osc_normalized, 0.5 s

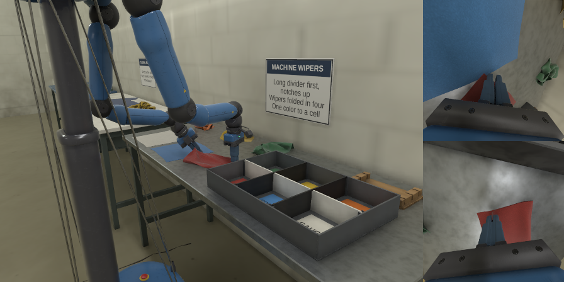R 496 -65 35, 0 0 -100, -94 -35 0, 2. L 438 151 22, 52 -24 -82, 75 -33 57, 6. Base. Camera -264 -1117 512, 50 82 -29, 85 -53 -5

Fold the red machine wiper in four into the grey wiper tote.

[0.004, -0.002, -0.002, 0.000, 0.000, 0.000, 0.45, 0.000, 0.000, -0.005, 0.000, 0.000, 0.000, 0.48, 0.000, 0.000, 0.000]
